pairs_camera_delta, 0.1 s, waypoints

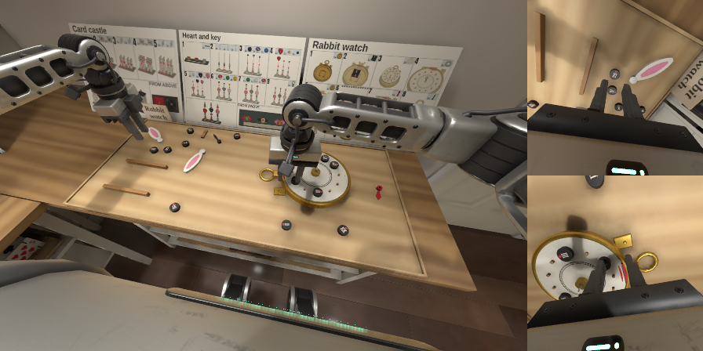R 69 4 479, 0 60 80, -100 -8 6, 35. L -375 -132 537, 0 60 80, 4 -80 60, 26. Base. Head 10 53. Camera 440, 0 -60 -80

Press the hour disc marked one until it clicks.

R: position x=+1 y=+7 z=+10 rotation rx=-0.3 ry=+0.1 rz=+0.0 grip=-1 | L: position x=+0 y=+0 z=+1 rotation rx=-0.1 ry=+0.0 rz=+0.0 | base forward=+0 left=+0 turn_left=+0.0 | head pan=-0.2 tilt=-0.1
